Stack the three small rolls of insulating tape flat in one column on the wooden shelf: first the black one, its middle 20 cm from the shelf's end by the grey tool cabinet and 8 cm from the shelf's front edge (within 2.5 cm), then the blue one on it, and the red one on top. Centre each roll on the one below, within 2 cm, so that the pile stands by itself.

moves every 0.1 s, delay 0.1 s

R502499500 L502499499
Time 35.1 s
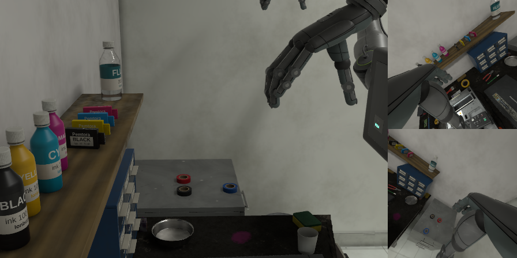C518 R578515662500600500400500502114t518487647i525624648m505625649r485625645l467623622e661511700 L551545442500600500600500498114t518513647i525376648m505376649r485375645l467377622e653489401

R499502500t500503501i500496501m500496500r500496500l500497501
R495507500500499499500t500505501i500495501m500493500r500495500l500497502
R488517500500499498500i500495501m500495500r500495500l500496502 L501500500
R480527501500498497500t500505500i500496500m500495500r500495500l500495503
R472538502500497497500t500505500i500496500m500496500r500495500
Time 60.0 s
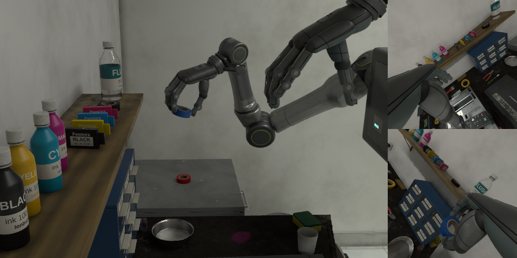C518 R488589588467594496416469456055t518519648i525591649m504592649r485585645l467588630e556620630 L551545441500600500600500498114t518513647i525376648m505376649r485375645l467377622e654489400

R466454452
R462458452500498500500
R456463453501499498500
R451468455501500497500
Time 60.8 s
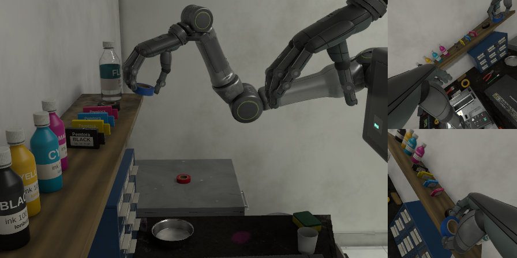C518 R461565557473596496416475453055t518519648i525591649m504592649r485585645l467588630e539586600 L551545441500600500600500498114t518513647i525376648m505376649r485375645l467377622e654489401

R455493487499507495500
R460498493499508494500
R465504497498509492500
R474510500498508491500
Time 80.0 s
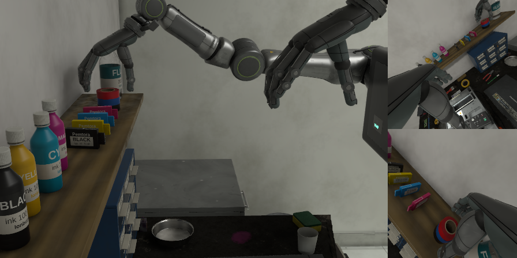C518 R440563551492600497406492468100t518497648i525615649m505614649r485615645l467616626e538551589 L551545441500600500600500498114t518513647i525376648m505376649r485375645l467377622e654489401

R524479502497499510500
R528484502497499509500
R531486502497500510500
R535486502496500511500
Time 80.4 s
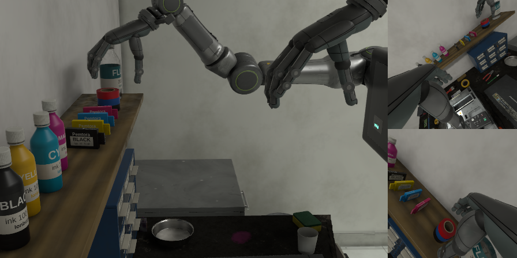C518 R446556551481598494408480468100t518497648i525615649m505614649r485615645l467616626e537562592 L551545442500600500600500498114t518513647i525376648m505376649r485375645l467377622e654489401

R539486502496500512500
R541487503495500513500
R540488504495500513500
R536490503496500511500
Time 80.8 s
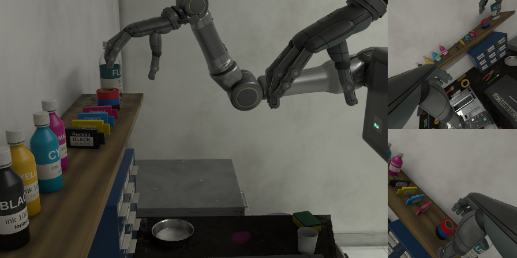C518 R457551551467594489411465470100t518497648i525615649m505614649r485615645l467616626e538576595 L551545441500600500600500498114t518513647i525376648m505376649r485375645l467377622e654489400

R530492503496500509500
R522494502497500507500
R516496502
hold
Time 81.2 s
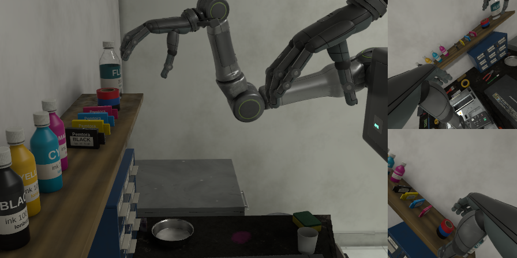C518 R466549552456589485416454472100t518497648i525615649m505614649r485615645l467616626e540586596 L551545441500600500600500498114t518513647i525376648m505376649r485375645l467377622e654489401

hold
R502499501500500500500
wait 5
R500499501
hold
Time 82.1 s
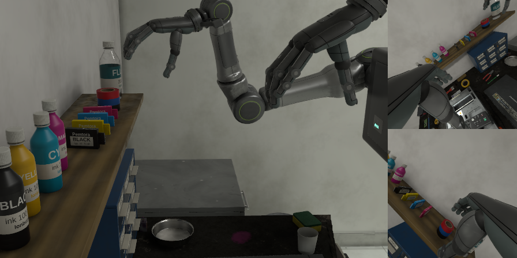C518 R467548552456588485416453472100t518497648i525615649m505614649r485615645l467616626e540587596 L551545441500600500600500498114t518513647i525376648m505376649r485375645l467377622e654489401

hold
hold
hold
hold
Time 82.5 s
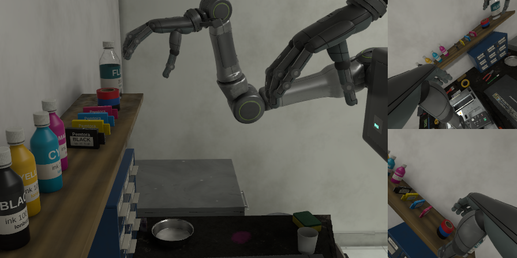C518 R467548552456588485416453472100t518497648i525615649m505614649r485615645l467616626e540587596 L551545441500600500600500498114t518513647i525376648m505376649r485375645l467377622e654489401

hold
hold
hold
hold
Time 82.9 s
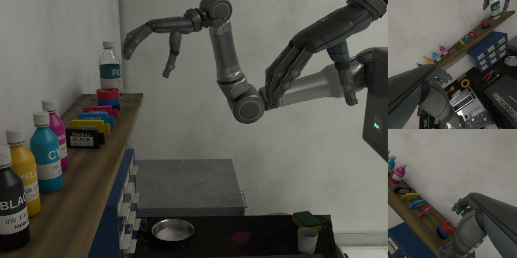C518 R467548552456588485416453472100t518497648i525615649m505614649r485615645l467616626e540587596 L551545441500600500600500498114t518513647i525376648m505376649r485375645l467377622e654489401

done
